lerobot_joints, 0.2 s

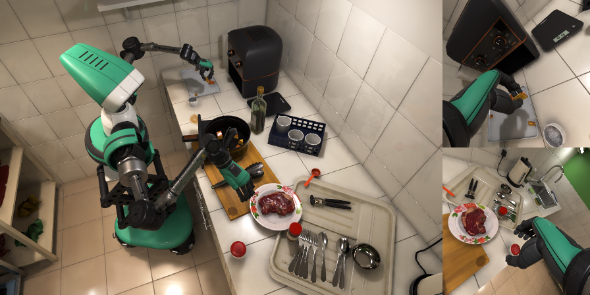R joints 122 93 -79 108 63 -109 58, 391 -532 263, -1 0 -100, 55 -84 0, 54, tips 15 12 124, 21 81 126, 4 81 126, -12 82 122, -27 84 109. L joints 120 62 -100 111 71 -79 55, 536 256 162, -3 8 -100, -99 -12 2, 8, tips 15 -34 124, 24 -57 125, 6 -57 125, -10 -43 56, -22 -42 51. Torso joints 241. Base. Camera 171 -998 1123, 20 60 -77, 93 -36 -4
{"right_j1.pos": 122.4, "right_j2.pos": 92.6, "right_j3.pos": -79.5, "right_j4.pos": 108.4, "right_j5.pos": 63.5, "right_j6.pos": -109.2, "right_j7.pos": 58.3, "right_grip.pos": 56, "right_thumb_x.pos": 15.3, "right_thumb_y.pos": 12.1, "right_thumb_z.pos": 124.3, "right_index_x.pos": 20.8, "right_index_y.pos": 81.3, "right_index_z.pos": 125.7, "right_middle_x.pos": 4.0, "right_middle_y.pos": 81.3, "right_middle_z.pos": 125.6, "right_ring_x.pos": -12.5, "right_ring_y.pos": 81.7, "right_ring_z.pos": 122.0, "right_little_x.pos": -27.4, "right_little_y.pos": 84.2, "right_little_z.pos": 109.1, "left_j1.pos": 120.2, "left_j2.pos": 62.2, "left_j3.pos": -99.7, "left_j4.pos": 110.7, "left_j5.pos": 71.5, "left_j6.pos": -79.2, "left_j7.pos": 55.1, "left_grip.pos": 8, "left_thumb_x.pos": 14.6, "left_thumb_y.pos": -34.4, "left_thumb_z.pos": 124.2, "left_index_x.pos": 23.8, "left_index_y.pos": -57.3, "left_index_z.pos": 125.3, "left_middle_x.pos": 6.4, "left_middle_y.pos": -57.2, "left_middle_z.pos": 125.1, "left_ring_x.pos": -10.1, "left_ring_y.pos": -43.3, "left_ring_z.pos": 55.8, "left_little_x.pos": -21.9, "left_little_y.pos": -42.0, "left_little_z.pos": 51.2, "t1.pos": 241.2, "forward.pos": 0.0, "left.pos": 0.0, "turn_left.pos": 0.0}

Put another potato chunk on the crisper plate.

{"right_j1.pos": 122.4, "right_j2.pos": 92.6, "right_j3.pos": -79.5, "right_j4.pos": 108.4, "right_j5.pos": 63.5, "right_j6.pos": -109.2, "right_j7.pos": 58.2, "right_grip.pos": 56, "right_thumb_x.pos": 15.3, "right_thumb_y.pos": 12.2, "right_thumb_z.pos": 124.4, "right_index_x.pos": 20.8, "right_index_y.pos": 81.2, "right_index_z.pos": 125.7, "right_middle_x.pos": 4.0, "right_middle_y.pos": 81.4, "right_middle_z.pos": 125.6, "right_ring_x.pos": -12.5, "right_ring_y.pos": 81.8, "right_ring_z.pos": 122.0, "right_little_x.pos": -27.3, "right_little_y.pos": 84.2, "right_little_z.pos": 109.1, "left_j1.pos": 120.1, "left_j2.pos": 54.0, "left_j3.pos": -98.8, "left_j4.pos": 112.2, "left_j5.pos": 71.0, "left_j6.pos": -84.7, "left_j7.pos": 64.8, "left_grip.pos": 0, "left_thumb_x.pos": 16.6, "left_thumb_y.pos": -46.0, "left_thumb_z.pos": 121.0, "left_index_x.pos": 22.7, "left_index_y.pos": -51.6, "left_index_z.pos": 123.3, "left_middle_x.pos": 6.0, "left_middle_y.pos": -51.4, "left_middle_z.pos": 122.3, "left_ring_x.pos": -10.3, "left_ring_y.pos": -43.6, "left_ring_z.pos": 55.6, "left_little_x.pos": -21.2, "left_little_y.pos": -41.1, "left_little_z.pos": 52.0, "t1.pos": 240.9, "forward.pos": 0.0, "left.pos": 0.1, "turn_left.pos": 0.0}
